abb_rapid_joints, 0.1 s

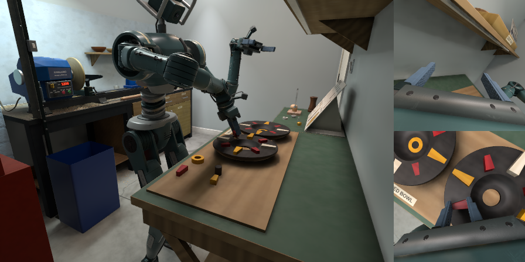R joints 83 25 -106 116 -126 61 57, 398 12 930, 30 30 -91, 70 -71 0, 34. L joints 35 17 15 138 -120 88 12, 444 185 1288, 78 -62 -7, -59 -77 22, 110. Torso joints 462. Base. Camera 680 -896 1228, -44 84 -31, 88 47 1
T_ROB_R: MoveAbsJ [82.9,24.5,-105.9,115.8,-125.6,61.0,57.3], vmax, fine, tool0;
T_ROB_R: g_MoveTo 33.8;
T_ROB_L: MoveAbsJ [34.9,16.5,14.6,138.3,-120.0,88.1,11.7], vmax, fine, tool0;
T_ROB_L: g_MoveTo 110.0;
Set_torso [462.1];
Set_base [0.0,0.0,0.0];

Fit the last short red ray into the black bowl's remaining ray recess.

T_ROB_R: MoveAbsJ [82.6,24.4,-106.1,115.2,-125.6,60.8,57.0], vmax, fine, tool0;
T_ROB_R: g_MoveTo 0.0;
Set_base [-0.1,-0.1,0.0];
